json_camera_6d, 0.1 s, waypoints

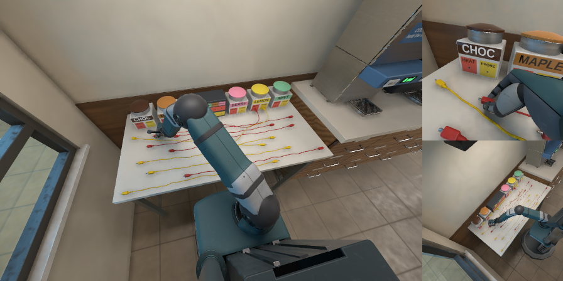R -348 -34 902, -55 54 64, -12 -80 58, 1, tips 16 35 124, 16 58 125, 7 44 67. Base. Head -12 55. Camera 733, 0 -57 -82
{"arm": {"position": [-0.348, -0.034, 0.902], "rotation": [-0.828, -0.245, -0.505, -0.118, -0.803, 0.584], "gripper": 0.001, "thumb": [0.016, 0.035, 0.124], "index": [0.016, 0.058, 0.125], "middle": [0.007, 0.044, 0.067]}, "base": [0.000, 0.000, 0.000], "head": [-0.211, 0.959]}

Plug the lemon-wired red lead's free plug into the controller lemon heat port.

{"arm": {"position": [-0.348, -0.051, 0.877], "rotation": [-0.829, -0.245, -0.502, -0.117, -0.803, 0.585], "gripper": 0.001, "thumb": [0.019, 0.056, 0.116], "index": [0.020, 0.037, 0.116], "middle": [0.007, 0.044, 0.064]}, "base": [0.000, 0.000, 0.000], "head": [-0.208, 0.957]}
